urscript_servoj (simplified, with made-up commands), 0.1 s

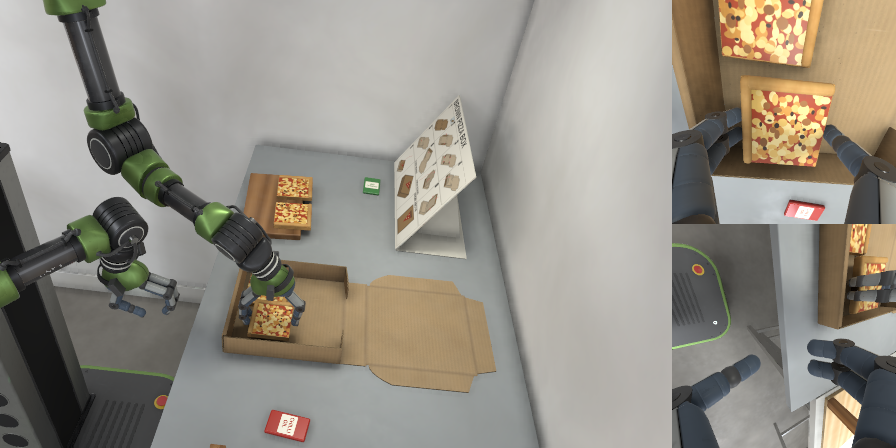R joints -47 -25 119 9 -102 48, 268 -61 916, 46 0 -89, 89 1 46, 45, tips 0 -32 130, 12 31 131, -12 31 131. L joints -33 5 82 -26 -56 -138, 496 -5 872, 0 1 -100, 100 1 0, 85, tips 0 51 145, 12 -51 146, -12 -51 146. Torso joints 777. Base. Camera 599 -809 1828, 1 77 -64, 99 6 9
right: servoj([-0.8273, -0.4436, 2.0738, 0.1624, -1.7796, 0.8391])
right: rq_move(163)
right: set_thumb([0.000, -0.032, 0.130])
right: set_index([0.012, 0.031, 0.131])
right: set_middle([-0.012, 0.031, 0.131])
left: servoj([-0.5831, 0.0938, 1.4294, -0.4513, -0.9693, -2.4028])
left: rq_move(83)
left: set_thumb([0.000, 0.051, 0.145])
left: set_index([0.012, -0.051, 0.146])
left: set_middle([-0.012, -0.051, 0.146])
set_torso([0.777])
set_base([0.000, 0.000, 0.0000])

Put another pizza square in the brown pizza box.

left: servoj([-0.5838, 0.0977, 1.3575, -0.4729, -0.9042, -2.3631])
left: rq_move(113)
left: set_thumb([0.000, 0.047, 0.146])
left: set_index([0.012, -0.047, 0.147])
left: set_middle([-0.012, -0.049, 0.147])
set_base([0.000, 0.000, 0.0001])
